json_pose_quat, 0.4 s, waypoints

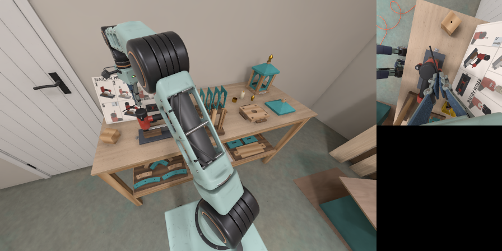R 587 201 231, 0 0 -100, 85 52 0, 3. Base. Camera -3 111 618, 66 -20 -72, -30 -96 0
{"arm": {"position": [0.587, 0.201, 0.231], "rotation": [0.002, 0.490, 0.872, 0.000], "gripper": 0.003}, "base": [0.000, 0.000, 0.000]}

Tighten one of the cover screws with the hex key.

{"arm": {"position": [0.585, 0.199, 0.230], "rotation": [0.002, 0.040, 0.999, 0.000], "gripper": 0.000}}
